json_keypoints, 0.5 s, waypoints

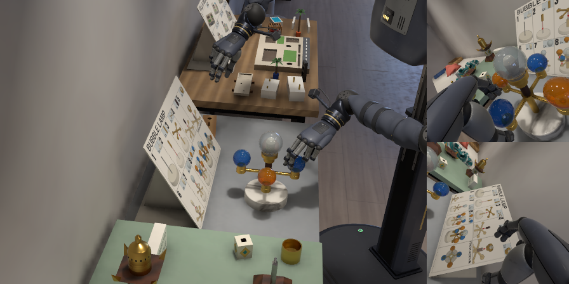R 561 -230 1071, 34 0 -94, 75 61 27, 66, tips 15 6 124, 24 87 126, 6 87 126, -10 40 66, -21 39 59. L 462 116 946, 34 -1 -94, -85 -42 -31, 67, tips 15 -5 124, 24 -87 126, 6 -87 125, -10 -40 63, -22 -40 56. Camera 1175 1264 1864, -31 -78 -54, -93 36 2
{"right": {"points": [519.9, -230.1, 1183.4, 528.8, -256.2, 1058.9, 593.1, -204.1, 1082.3], "thumb": [15.0, 6.2, 124.5], "index": [23.8, 87.2, 125.5], "middle": [6.2, 87.2, 125.7], "ring": [-9.8, 40.3, 66.1], "little": [-21.4, 39.0, 59.5]}, "left": {"points": [420.9, 117.5, 1059.0, 425.2, 97.4, 933.0, 499.2, 134.1, 959.6], "thumb": [15.4, -5.4, 124.4], "index": [24.1, -87.2, 125.5], "middle": [5.8, -87.2, 125.4], "ring": [-9.8, -40.1, 62.9], "little": [-22.1, -39.9, 55.9]}}

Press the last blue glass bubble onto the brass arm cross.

{"right": {"points": [519.9, -230.0, 1183.7, 528.7, -256.1, 1059.2, 593.1, -203.9, 1082.6], "thumb": [15.1, 6.0, 124.3], "index": [23.8, 87.4, 125.5], "middle": [6.2, 87.5, 125.8], "ring": [-9.8, 40.4, 66.1], "little": [-21.1, 39.5, 59.1]}, "left": {"points": [415.8, 115.7, 1081.9, 420.2, 95.6, 956.0, 494.0, 132.3, 982.5], "thumb": [15.5, -5.1, 124.4], "index": [24.0, -87.9, 125.5], "ring": [-9.8, -40.0, 65.2], "little": [-20.9, -39.8, 59.2]}}
